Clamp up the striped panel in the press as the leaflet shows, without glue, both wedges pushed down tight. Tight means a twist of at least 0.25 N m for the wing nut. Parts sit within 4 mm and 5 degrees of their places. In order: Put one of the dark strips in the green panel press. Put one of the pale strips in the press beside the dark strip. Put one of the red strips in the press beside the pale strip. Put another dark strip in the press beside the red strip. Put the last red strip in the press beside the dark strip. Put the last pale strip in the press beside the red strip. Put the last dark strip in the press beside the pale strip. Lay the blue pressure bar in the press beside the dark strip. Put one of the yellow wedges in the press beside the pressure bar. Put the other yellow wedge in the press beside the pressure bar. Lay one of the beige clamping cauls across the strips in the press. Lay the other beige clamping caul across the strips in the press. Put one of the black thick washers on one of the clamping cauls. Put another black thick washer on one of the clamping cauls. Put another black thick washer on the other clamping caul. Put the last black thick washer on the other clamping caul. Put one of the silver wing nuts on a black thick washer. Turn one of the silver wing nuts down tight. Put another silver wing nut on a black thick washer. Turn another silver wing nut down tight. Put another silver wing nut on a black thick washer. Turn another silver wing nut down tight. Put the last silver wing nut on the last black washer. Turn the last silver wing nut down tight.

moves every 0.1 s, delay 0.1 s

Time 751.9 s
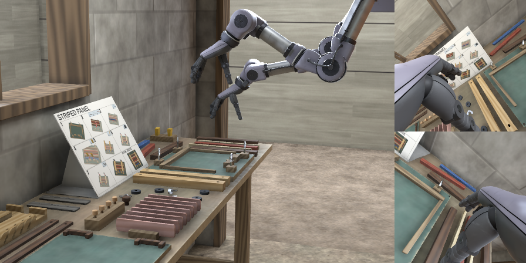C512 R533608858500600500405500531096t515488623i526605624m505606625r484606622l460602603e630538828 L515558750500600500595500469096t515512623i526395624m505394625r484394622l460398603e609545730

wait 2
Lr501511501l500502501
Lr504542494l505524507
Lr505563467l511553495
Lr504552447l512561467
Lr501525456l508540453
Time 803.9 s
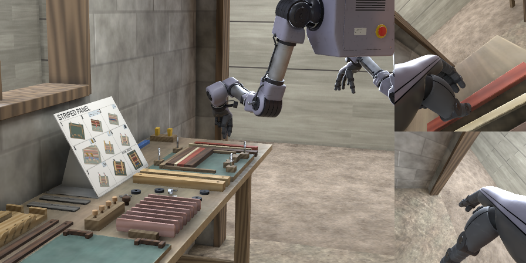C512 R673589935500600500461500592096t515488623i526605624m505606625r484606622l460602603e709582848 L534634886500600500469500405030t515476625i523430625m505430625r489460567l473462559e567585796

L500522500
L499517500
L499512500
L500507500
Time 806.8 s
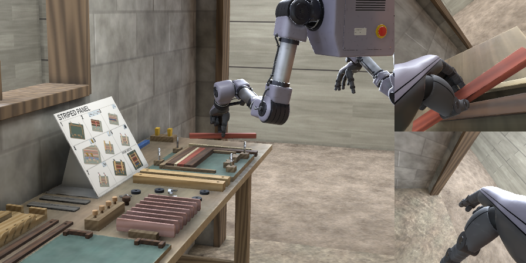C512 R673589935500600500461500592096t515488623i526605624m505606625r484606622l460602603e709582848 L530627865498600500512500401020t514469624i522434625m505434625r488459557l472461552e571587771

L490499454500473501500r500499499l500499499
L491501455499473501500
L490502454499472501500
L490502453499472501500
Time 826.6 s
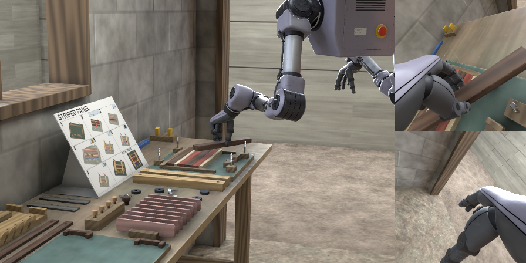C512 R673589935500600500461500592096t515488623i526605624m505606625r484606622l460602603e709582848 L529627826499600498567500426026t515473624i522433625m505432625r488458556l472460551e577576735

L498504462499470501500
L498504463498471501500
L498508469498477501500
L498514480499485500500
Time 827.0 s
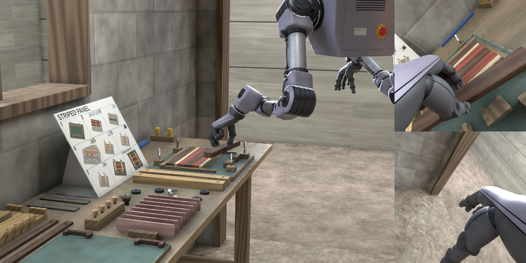C512 R673589935500600500461500592096t515488623i526605624m505606625r484606622l460602603e709582848 L528629810499600497592500461026t515473624i522433625m505432625r488457556l472460551e584572728

L499513491499492500500
L500506497
hold
hold
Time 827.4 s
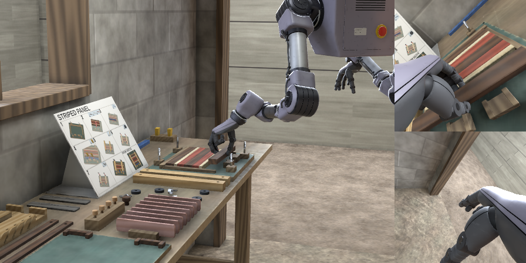C512 R673589935500600500461500592096t515488623i526605624m505606625r484606622l460602603e709582848 L527633806499600496595500470026t515473624i522433625m505432625r488457556l472460551e586571727

L500505500
L501510501
L502510502500501499500
L502508503
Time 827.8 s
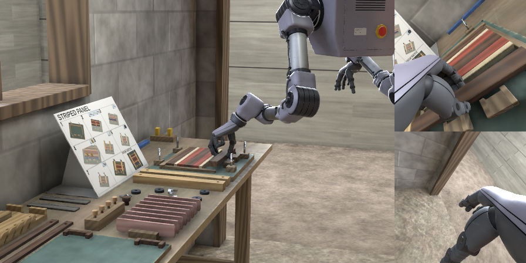C512 R673589935500600500461500592096t515488623i526605624m505606625r484606622l460602603e709582848 L528635806499600496595500470026t515473624i522433625m505432625r488457556l472460551e587572728

L501505503
L501503503501500500500
L500504501503500499500
L500505499504500499500
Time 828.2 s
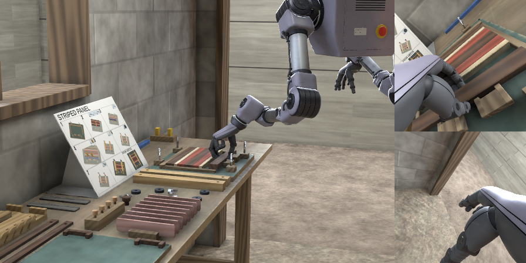C512 R673589935500600500461500592096t515488623i526605624m505606625r484606622l460602603e709582848 L528638807500600497595499469026t514473624i522433625m505432625r488457556l472460551e588573730

hold
hold
hold
hold
Lt502481495i499509498m500510497
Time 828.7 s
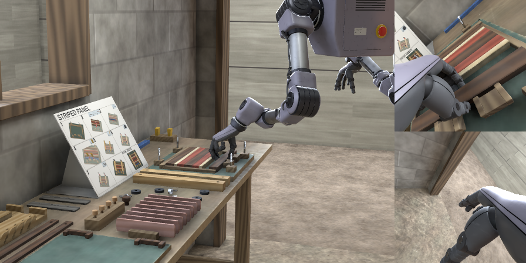C512 R673589935500600500461500592096t515488623i526605624m505606625r484606622l460602603e709582848 L528639807501600499595499469026t515473624i522433625m505432625r488457556l472460551e588572728

L501500500501500501500t501500500i500501500m500501500
L501498499503500508500t500501500i500499500m500499500
L502496498505500515500
L505497498505500518500t500499500i500499500m500499500
L504498498505500517500t500500499i500499500m500499500
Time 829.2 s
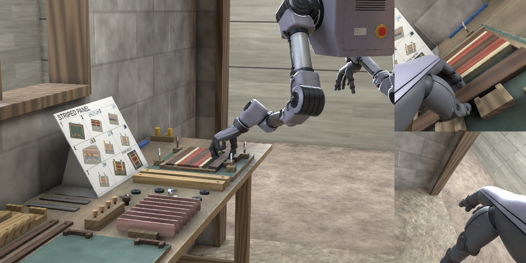C512 R673589935500600500461500592096t515488623i526605624m505606625r484606622l460602603e709582848 L528638807489599503595511469030t515476625i522431625m505431626r488457556l472460551e592571727

L497499501504500511500t500504500i500495500m500495500
L488500503t500507500i501494500r500502505l500501504
L483500505r500503506
L485500505i500499500r500502508l500501504
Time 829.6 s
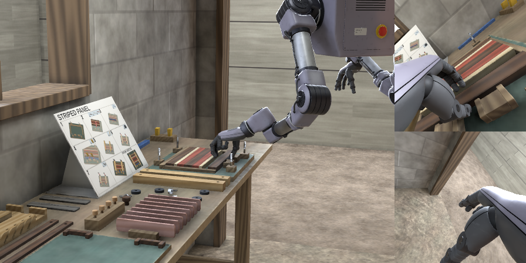C512 R673589935500600500462500592096t515488623i526605624m505606625r484606622l460602603e709582848 L526637807473596508591528471037t515479624i523427625m505427626r488458556l472460551e594571727

L489500504m500498500r500501506l500501505
L491500503t501500500m500497500r500500504
L495500501t501499500l500501504
L499499500t501498500
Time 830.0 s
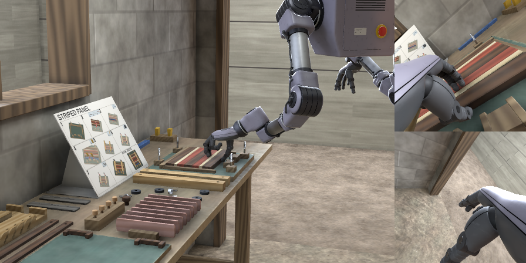C512 R673589935500600500461500592096t515488623i526605624m505606625r484606622l460602603e709582848 L521637809473596508591528471042t515483624i523426625m505426625r489460565l473462558e589572728

L504497499
L507494498t500497500m500501500
L506495498
hold
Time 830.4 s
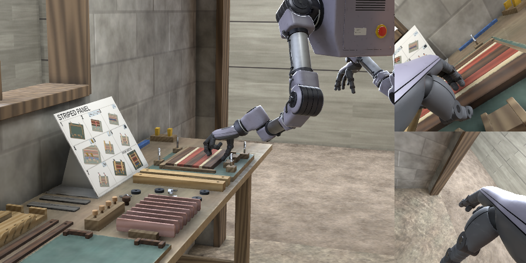C512 R673589935500600500461500592096t515488623i526605624m505606625r484606622l460602603e709582848 L522636809473596508591528471041t516482625i523426625m505425625r489460565l473462560e590571727

hold
hold
L500488501t500498500i500502500m500501500
L500475501t500495500i500505500m500505500
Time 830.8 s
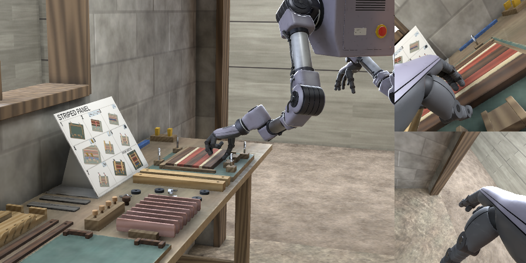C512 R673589935500600500461500592096t515488623i526605624m505606625r484606622l460602603e709582848 L523635808473596508591528471040t515481625i523426625m505426625r489460565l473462560e591571727

L500471500
L500474500t500495500i500504500m500505500
L500485500t500492498i500504499m500503499l500500499
L500495500t500499500i500501500m500501500l500501500
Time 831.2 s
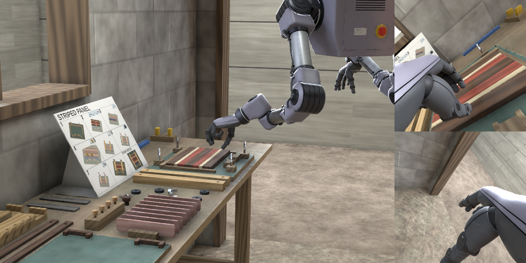C512 R673589935500600500461500592096t515488623i526605624m505606625r484606622l460602603e709582848 L523624809473596508591528471030t515476625i522431625m505431625r489460566l473462560e590569724

Lt500495499i500503500m500503500l500500499
Lt501487497i499507499m500507498r500500498l500500498
Lt500502500i500499500m500500501r500500501l500499500 B501500501
Li500497500m500497501r500500501l500500501 B508499510
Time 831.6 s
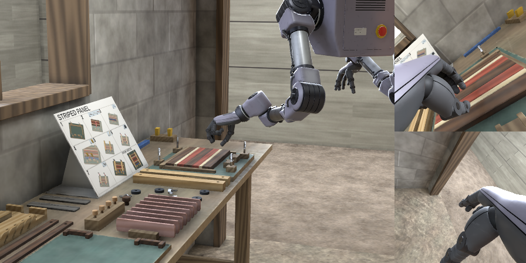C512 R673589935500600500461500592096t515488623i526605624m505606625r484606622l460602603e709582848 L523623809473596508591528471019t516469623i522435625m505435625r489460565l473463558e590568724

Lt499509502 B521498525
Lm500498500 B535498541
B547498554
B554498562
